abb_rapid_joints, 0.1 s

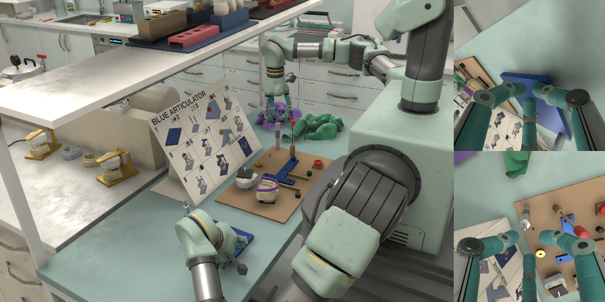R joints 95 57 -95 75 -122 109 29, 540 -448 151, 0 1 -100, -70 72 1, 32, tips 0 -24 146, 20 12 147, -21 12 147. L joints 19 35 -26 125 -142 101 118, 385 95 34, 11 -66 -75, -11 74 -67, 11, tips 0 13 146, 12 -7 146, -12 -6 147. Torso joints 446. Base. Camera -81 758 763, 50 -72 -48, -84 -54 -6
T_ROB_R: MoveAbsJ [95.2,57.0,-95.4,75.3,-121.8,109.0,28.9], vmax, fine, tool0;
T_ROB_R: g_MoveTo 31.6;
T_ROB_R: Set_thumb [0.0,-24.0,146.4];
T_ROB_R: Set_index [20.5,11.5,146.7];
T_ROB_R: Set_middle [-20.7,11.9,146.7];
T_ROB_L: MoveAbsJ [19.2,35.1,-25.7,125.5,-142.1,101.2,117.9], vmax, fine, tool0;
T_ROB_L: g_MoveTo 11.1;
T_ROB_L: Set_thumb [0.0,13.4,145.8];
T_ROB_L: Set_index [12.1,-6.7,146.5];
T_ROB_L: Set_middle [-11.7,-6.5,146.6];
Set_torso [445.9];
Set_base [0.0,0.0,0.0];

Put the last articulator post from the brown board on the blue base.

T_ROB_R: MoveAbsJ [95.8,57.2,-96.6,71.6,-121.5,108.9,22.1], vmax, fine, tool0;
T_ROB_R: g_MoveTo 31.3;
T_ROB_R: Set_thumb [0.0,-24.1,146.4];
T_ROB_R: Set_index [20.3,11.5,146.7];
T_ROB_R: Set_middle [-20.8,11.8,146.8];
T_ROB_L: MoveAbsJ [18.8,34.9,-25.9,124.9,-142.2,100.9,117.6], vmax, fine, tool0;
T_ROB_L: g_MoveTo 21.0;
T_ROB_L: Set_thumb [0.0,28.2,150.8];
T_ROB_L: Set_index [12.1,-6.6,146.9];
T_ROB_L: Set_middle [-12.1,-6.5,146.9];
Set_base [-0.1,-0.1,0.0];
